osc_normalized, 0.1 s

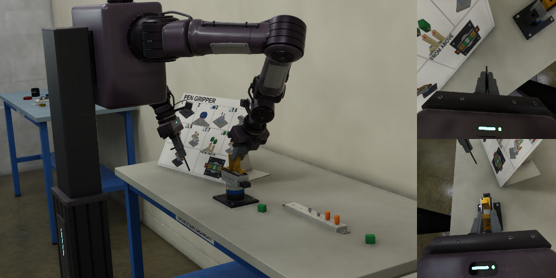R 379 -43 147, -5 62 -78, 100 0 -7, 15. L 321 235 110, 25 -23 -94, -65 -76 1, 5. Base. Camera -551 -1636 621, 45 86 -22, 88 -47 -5

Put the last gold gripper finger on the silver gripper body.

[-0.001, 0.000, -0.010, 0.000, 0.000, 0.000, 1.00, 0.000, 0.000, 0.000, 0.000, 0.000, 0.000, 0.99, 0.000, 0.000, 0.000]
